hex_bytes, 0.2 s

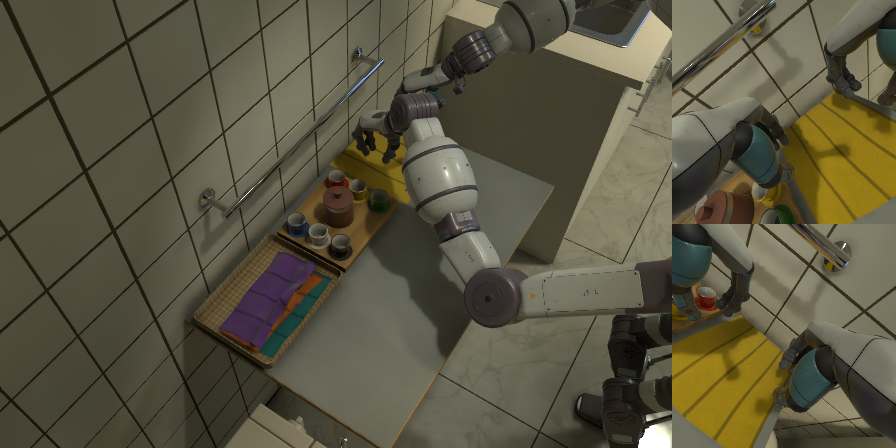R 191 1177 1326, -2 100 1, -92 -2 40, 34, tips 21 31 153, 30 85 154, 6 86 154. L 80 1173 1181, -1 100 1, 71 1 -71, 34, tips 21 -31 153, 30 -86 154, 6 -86 154. Base. Camera 1278, -2 78 63, 100 2 0

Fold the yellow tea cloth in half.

7D987D9488227F8806B6B80080080080080080080080080080278B9457D58127FCB68800800800800800800800800800800800800
